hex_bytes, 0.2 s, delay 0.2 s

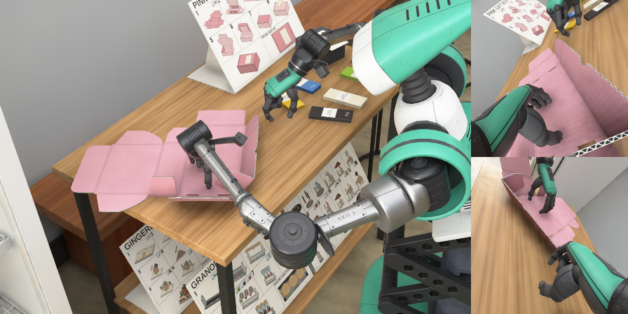R 63 995 1437, 0 100 0, -96 0 -27, 24, tips 16 20 123, 16 73 122, 6 44 70, -10 40 62, -21 40 56. L -129 1023 1236, -1 100 0, 1 0 -100, 62, tips 15 -8 124, 21 -85 126, 3 -86 125, -12 -86 121, -28 -88 109. Base. Camera 1040, -4 62 79, 100 6 0

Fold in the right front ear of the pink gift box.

800800800800800800BF28008008008008008008018017DE80180D7E37FF8087EE8008038428028137F05A38008008008037EF7FE800800800800800800800800800800800800
